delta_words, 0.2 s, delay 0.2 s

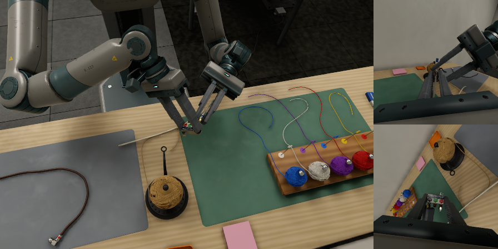R 34 603 321, 50 75 -44, -64 66 39, 54. L 68 593 345, -47 7 -88, -85 -29 43, 17. Base. Camera 1519, 4 88 48, 100 -4 0

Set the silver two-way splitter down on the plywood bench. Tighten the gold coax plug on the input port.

R up 1 close 10 L left 3 near 4 tipaway 15 ccw 2 tipleft 28 B500500500
